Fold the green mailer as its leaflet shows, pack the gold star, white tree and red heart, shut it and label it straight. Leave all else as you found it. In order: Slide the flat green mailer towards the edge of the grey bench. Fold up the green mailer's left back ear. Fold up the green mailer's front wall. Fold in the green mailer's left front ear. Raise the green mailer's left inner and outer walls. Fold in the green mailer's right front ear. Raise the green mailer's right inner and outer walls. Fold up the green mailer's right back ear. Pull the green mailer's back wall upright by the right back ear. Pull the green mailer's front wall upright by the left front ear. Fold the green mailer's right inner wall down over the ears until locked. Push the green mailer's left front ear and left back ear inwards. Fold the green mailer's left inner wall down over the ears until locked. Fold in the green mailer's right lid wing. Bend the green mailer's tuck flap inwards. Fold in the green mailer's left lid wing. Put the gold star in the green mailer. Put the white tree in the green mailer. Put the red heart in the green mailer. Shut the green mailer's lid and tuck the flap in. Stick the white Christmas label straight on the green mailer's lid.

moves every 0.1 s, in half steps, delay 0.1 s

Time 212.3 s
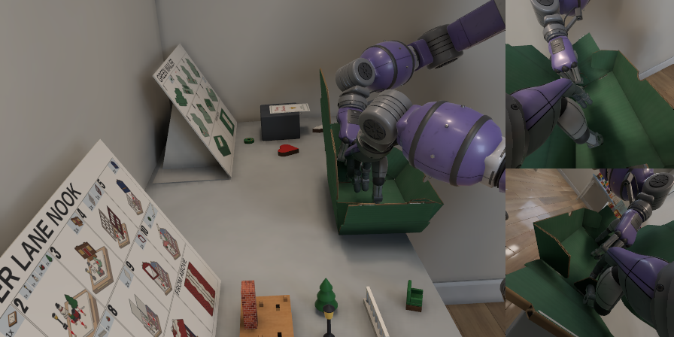C524 R550613497477597496498495400000t516536606i520549608m507546560r490543555e619561564 L554611464499600500513500401065t515493625i523413625m506413625r490460566e609573393

hold
L502488476502496500500t500498500i500504500m500503500
L508474450506494500500t500493500i500509500m500508500
L512468438506492500500t500489500i500513500m500512500
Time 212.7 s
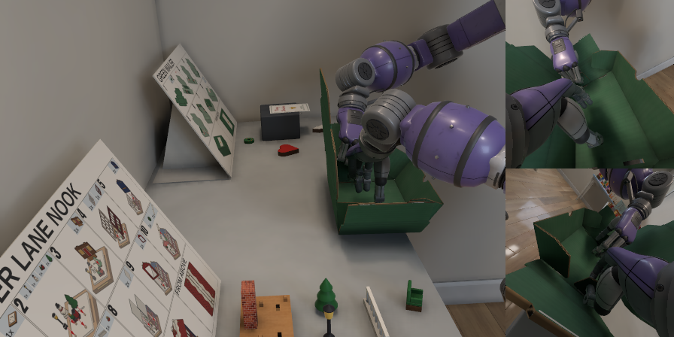C524 R550613497477597496498495400000t516536606i520549608m507546560r490543555e619561564 L554609461498600501515501401062t515492625i523415625m506415625r490460566e610573391

L512468440506492500500t500490500i500512500m500512500
L514468442506494500500t500490500i500512500m500512500
L516470446506494500500t500490500i500504500m500505500
L520470446508492500500t500495500i500504500m500505500
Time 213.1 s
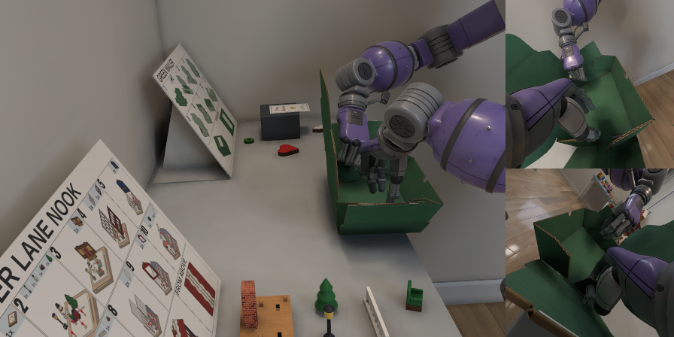C524 R550613497477597496498495400000t516536606i520549608m507546560r490543555e619561564 L558602449497600505519506402034t515480625i523431625m506430626r490460566e616572379

L526474448508492500500t500496499
L530488458506492500500t500496499i500503500m500504499
L530500468506494500500t501487497i500506499m500507498r500500498
L520514484t500498500i500501500m500502500r501500500
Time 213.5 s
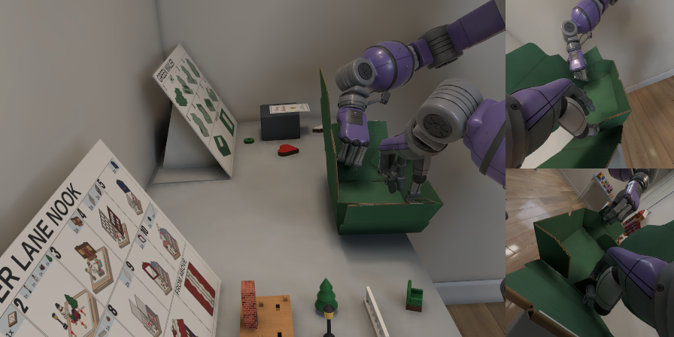C524 R550613497476597496498495400000t516536606i520549608m507546560r490543555e619561564 L564598439496599510525511404024t515473624i523433625m506434625r490460566e625570369

L506524496t499502501m500498501r500500501
L498530504i500497501
L496530504
L496530504
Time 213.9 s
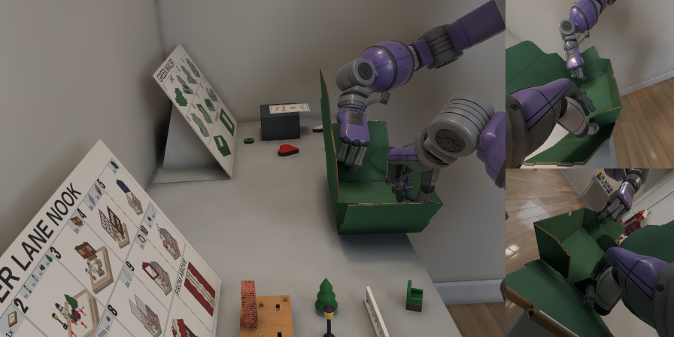C524 R550613497476597496498495400000t516536606i520549608m507546560r490543555e619561564 L566602438496599512526512404023t515472624i523434625m506434625r490460566e629571366

L496526504t500501500
L496518502
hold
hold
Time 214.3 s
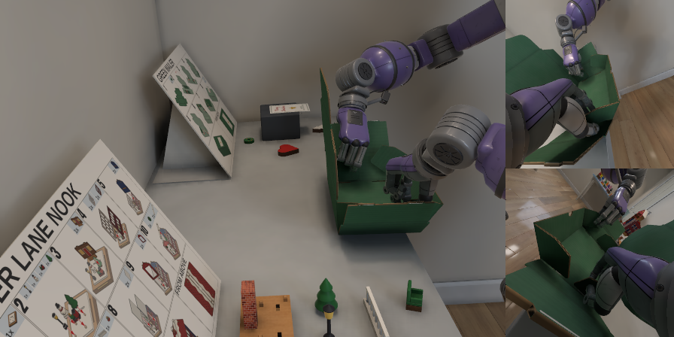C524 R550613497476597496498495400000t516536606i520549608m507546560r490543555e619561564 L566606438496599512526512404025t515473624i523433626m506433626r490460566e630573368

hold
L498502502t500494500i500506500m500506500
hold
Li500506500m500506500
Lt500495500i500506500m500506500
Lt500495500i500506500m500506500
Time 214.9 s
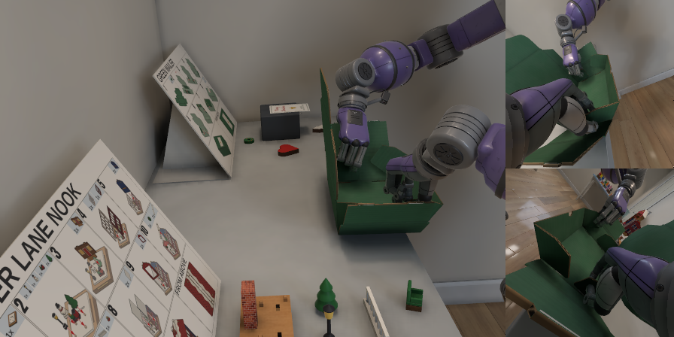C524 R550613497476597496498495400000t516536606i520549608m507546560r490543555e619561564 L566606438496599511526512404014t515468625i523439626m506439626r490460566e630573368

Lt500495500i500507500m500506500
Lt500495500i500507500m500506500
Lt500495500m500505500
Lt500496499i500504499m500502499
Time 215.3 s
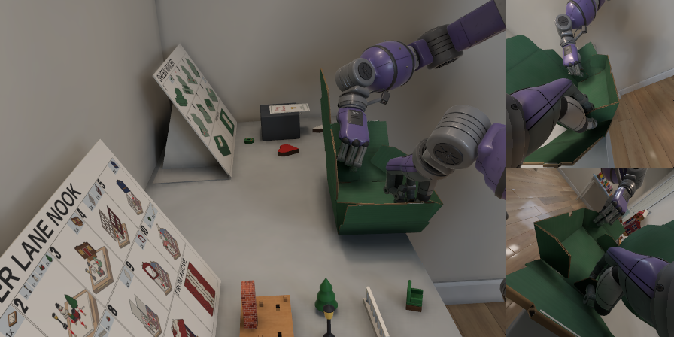C524 R550613497476597496498495400000t516536606i520549608m507546560r490543555e619561564 L566606438496599511526512404002t515463625i524446626m506446626r490460566e630573368

Lt501489495i499506497m499505496r500500498
Lt502481492i498509496m499508495r500500497
Lt503479492i497510496m499509495
Li497510496r500500497
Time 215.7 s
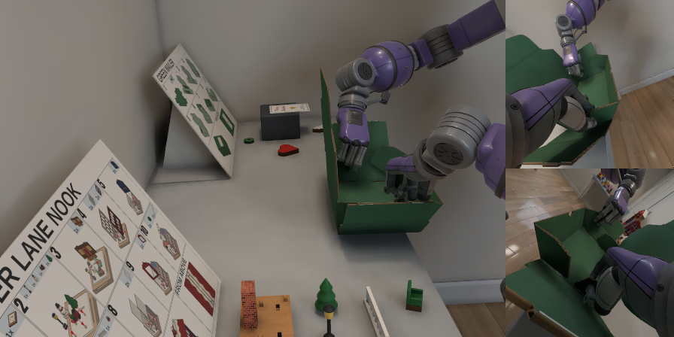C524 R550613497476597496498495400000t516536606i520549608m507546560r490543555e619561564 L566606438496599511526512404000t515461624i524448626m506448625r490459564e630573368

L492504502500500496500r500500497
L482510504500502492500
L474514508502506488500r500499497
L474514510502508486500
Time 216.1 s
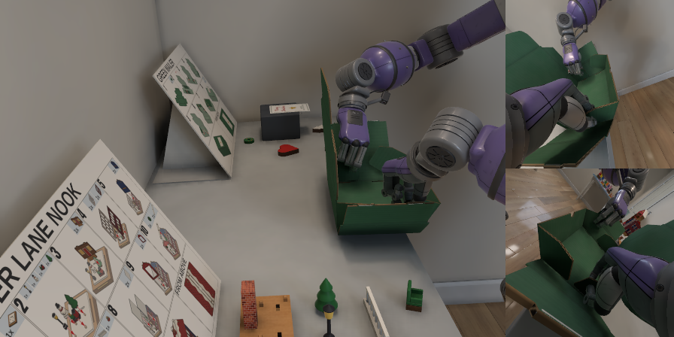C524 R550613497476597496498495400000t516535606i520549608m507546560r490543555e619561564 L564607439500599512525512404000t515461624i524449626m506447625r490459561e628573369

L476518512502508486500
L478520512500506486500m499510495r500499497
L480522510500506488500
L482524508500504490500
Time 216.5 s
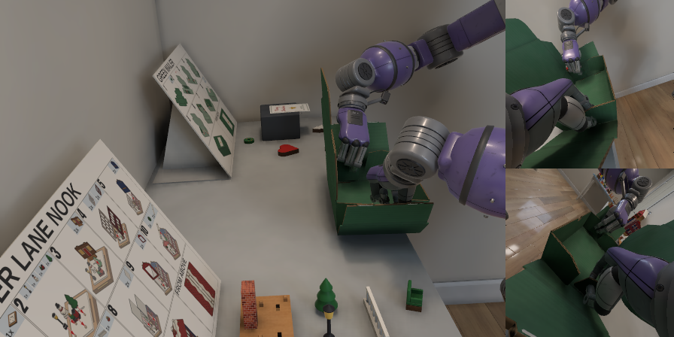C524 R550613497476597496498495400000t516535606i520549608m507546560r490543555e619561564 L560610441511599513521510403000t515461624i524449625m505447626r490458557e621573375

L486522506
L492520504500500498500
L494518500t503481492m500512493r500499499
L496522498
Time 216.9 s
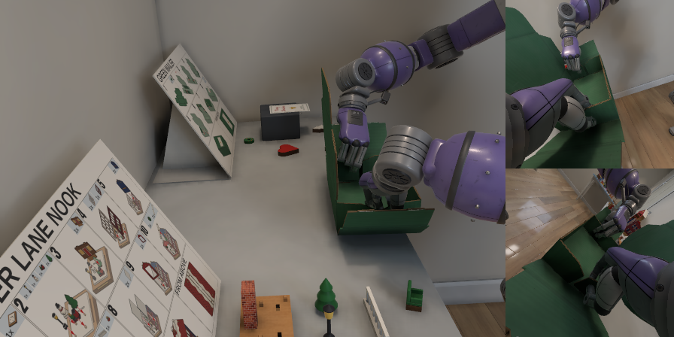C524 R550613497476597496498495400000t516535606i520549608m507546560r490543555e619561564 L559613442515598513520510402000t514460624i524449625m505446626r490458556e618573379

L496524498
L496522498m500511494
hold
hold
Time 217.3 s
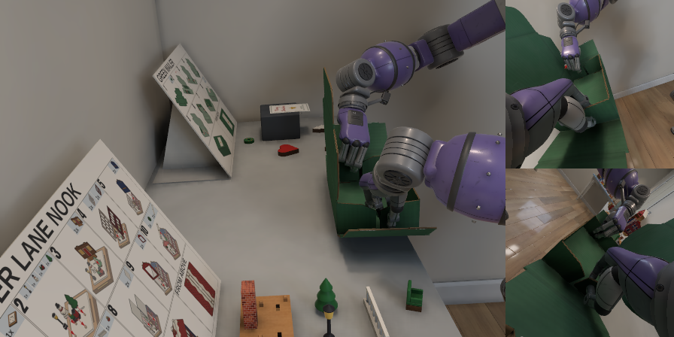C524 R550613497477597496498495400000t516535607i520549608m507546560r490543555e619561563 L559613443513598513519511402000t514460624i524449625m506446626r490457554e618573379

Rt502511495i502491494m500500502
Rt499500500i500499500m500500501
Rt500499500i500501500
Rt500498500i500502501m500500501
Rt500498500i500503501
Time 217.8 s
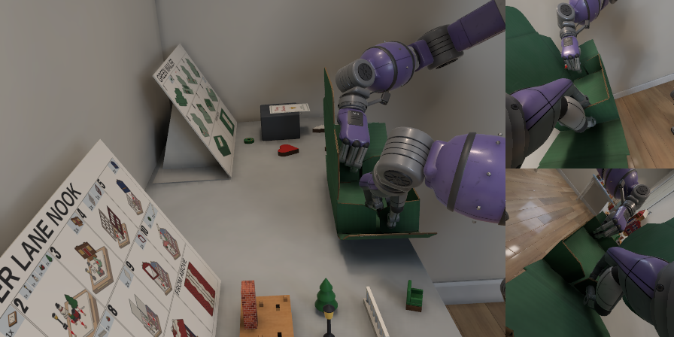C524 R551614497477597495498495400000t515534607i519549608m507546559r490543555e619561563 L559613443513598513519511402000t514460624i524449625m507446626r490457554e618573379

Rt500497500i499504501m500500502r500500501
Rt501492501i499512500m499498508r500498505
Rt501488499i498514499m499498514r500499505
Rt502489499m499499516r500499505
